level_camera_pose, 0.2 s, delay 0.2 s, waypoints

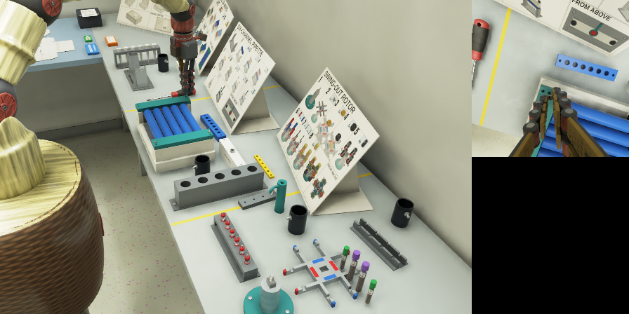R -157 734 1432, 1 100 1, 69 0 -72, 8. Base. Camera 886, 2 59 81, 100 -3 0
R461683608501600501569500428008 B500500500

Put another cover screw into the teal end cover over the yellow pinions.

R460684608515598509559499419005 B500499500
